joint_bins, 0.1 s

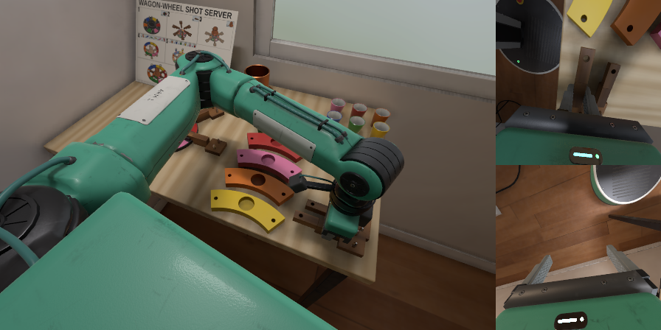R joints 30 117 -29 131 -70 78 -154, 337 -471 967, 0 0 -100, 0 100 0, 110. L joints 85 19 -90 124 85 -91 22, 383 -3 853, 0 0 -100, 99 13 0, 19. Torso joints 531. Base. Head 32 50. Camera 119 37 1317, 54 34 -77, 52 -85 0

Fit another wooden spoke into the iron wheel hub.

128 128 128 128 128 128 128 255 129 142 128 137 129 129 111 0 128 128 128 128 128 128
